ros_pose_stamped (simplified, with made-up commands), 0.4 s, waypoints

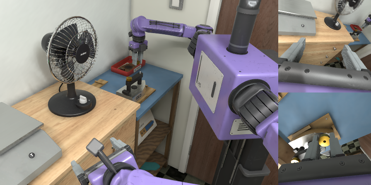R 295 -555 162, 0 0 -100, -84 -54 0, 27. L 511 301 321, 35 -87 -36, -87 -44 22, 94. Base. Camera 495 757 775, -14 -84 -52, -99 13 5
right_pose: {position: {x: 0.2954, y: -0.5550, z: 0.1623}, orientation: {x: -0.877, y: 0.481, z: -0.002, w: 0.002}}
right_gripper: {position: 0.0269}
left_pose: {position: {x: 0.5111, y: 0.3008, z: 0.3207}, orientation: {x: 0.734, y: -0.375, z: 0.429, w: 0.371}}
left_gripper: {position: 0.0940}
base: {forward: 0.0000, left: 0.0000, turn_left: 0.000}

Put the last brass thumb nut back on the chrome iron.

right_pose: {position: {x: 0.2846, y: -0.5212, z: 0.1877}, orientation: {x: -0.996, y: 0.088, z: -0.002, w: 0.002}}
right_gripper: {position: 0.0000}
left_pose: {position: {x: 0.5111, y: 0.3010, z: 0.3201}, orientation: {x: 0.734, y: -0.375, z: 0.429, w: 0.371}}
